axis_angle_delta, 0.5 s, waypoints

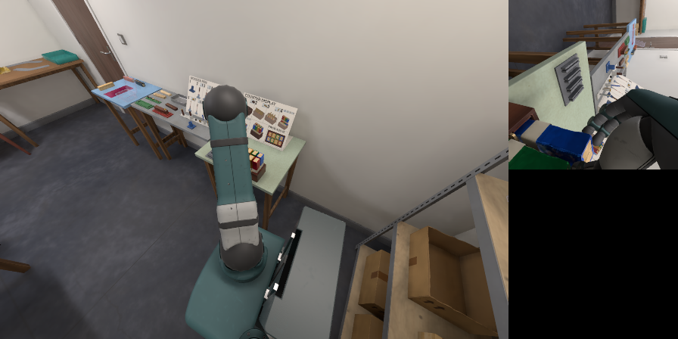R 362 -484 175, -17 -69 -70, 98 -18 -6, 31, tips 15 23 124, 24 69 126, 6 69 125. Base. Head -64 50. Camera -26 104 855, 28 -58 -77, -90 -44 0

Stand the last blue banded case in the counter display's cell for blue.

position: 0.0 0.0 0.0; gripper: 4.6; thumb: 0.0 -0.7 0.0; index: 0.0 0.9 0.0; middle: 0.0 0.8 0.0
base: 0.0 0.0 0.0
